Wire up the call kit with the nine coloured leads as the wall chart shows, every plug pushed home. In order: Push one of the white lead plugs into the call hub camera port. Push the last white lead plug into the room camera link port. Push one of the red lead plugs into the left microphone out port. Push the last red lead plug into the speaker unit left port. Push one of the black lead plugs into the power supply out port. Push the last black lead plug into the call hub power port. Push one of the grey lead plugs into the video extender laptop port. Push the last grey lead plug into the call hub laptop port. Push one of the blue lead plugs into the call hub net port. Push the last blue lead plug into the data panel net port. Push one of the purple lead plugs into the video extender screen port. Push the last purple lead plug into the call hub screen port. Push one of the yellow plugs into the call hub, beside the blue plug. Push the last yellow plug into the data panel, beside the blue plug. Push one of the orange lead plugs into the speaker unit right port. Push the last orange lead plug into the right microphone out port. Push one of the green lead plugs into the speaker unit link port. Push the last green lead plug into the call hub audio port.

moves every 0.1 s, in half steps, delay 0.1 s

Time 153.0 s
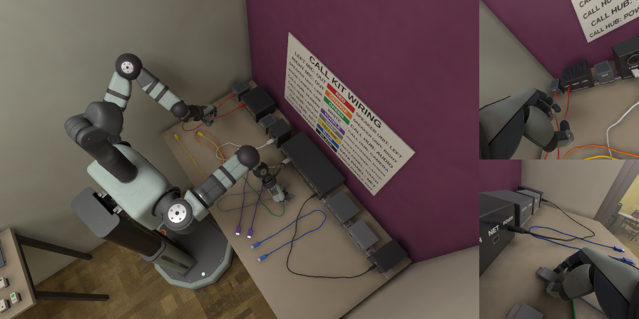C565 R523852357549587509519499402010t513523605i513554606m505536562r492534555e483752362 L443804436520598492463500407010t514477591i515445592m506463562r491466555e383709434

Rt503524490i504478490
Rt502516495i503486495m500500497
Rt501511497i502490497m500500497r500500498
Rr500500498
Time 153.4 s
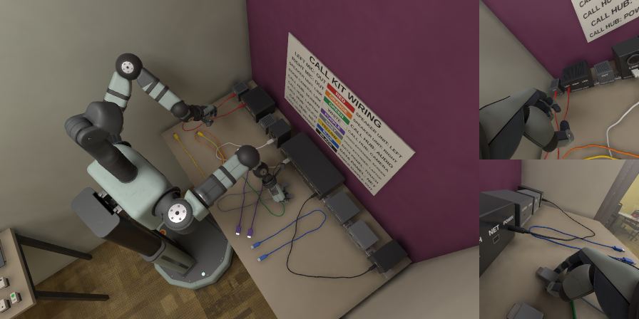C565 R523852357549587509519500402007t513525604i513553605m505537559r492534553e483752362 L443804436520598492463500407010t514477591i515445592m506463562r491466555e383709434

Rm500500497r500500498
R499492499r500500498
R499482499
R502464493m500500498r500500498
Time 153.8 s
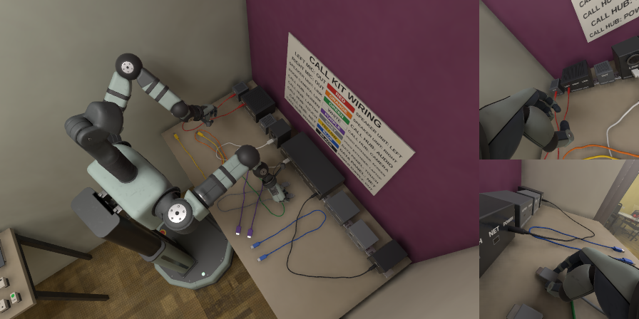C565 R523851357549587509520500402008t513524604i513553605m505537556r492534550e483751362 L443804436520598492463500407010t514477591i515445592m506463562r491466555e383709434

R507446481501496499500
R521438457501490499500
R535440434500482500500m500501498r500501499
R546454416500478500500
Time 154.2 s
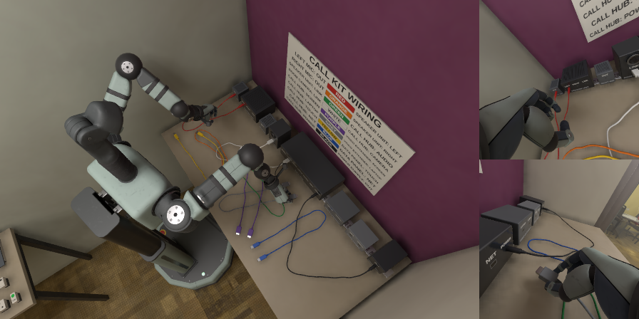C565 R526840351549586513525500403008t513524604i513553605m505537554r492534549e486741357 L443804436520598492463500407010t514477591i515445592m506463562r491466555e383709434

R552472405500476500500
R552492402500474500500r499501499
R550510412501476499500
R549522441500482497500
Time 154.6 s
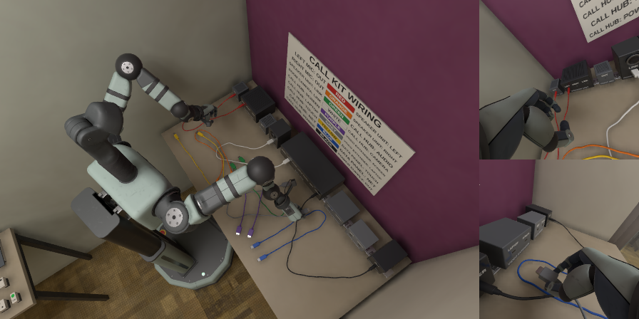C565 R537836332545587522542501409008t513524604i513553605m505538553r491536547e495731341 L444804436520598492463500407010t514477591i515445592m506463562r491466555e383709434

R543526470499488499500
R536522498500494500500
R528516513
R518508514
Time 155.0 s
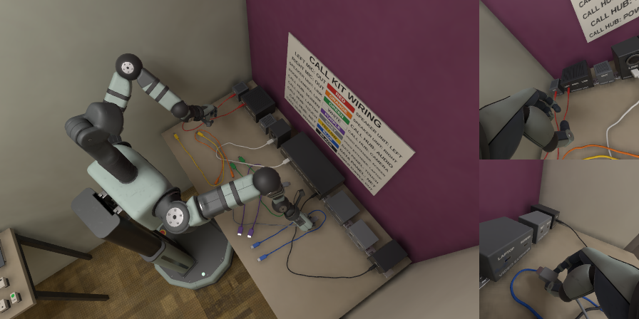C565 R547842327544586525549500413008t513524604i513553605m505538553r491536547e499735334 L444804436520598492463500407010t514477591i515445592m506463562r491466555e383709434

R508502509
R503498503500498500500
hold
hold
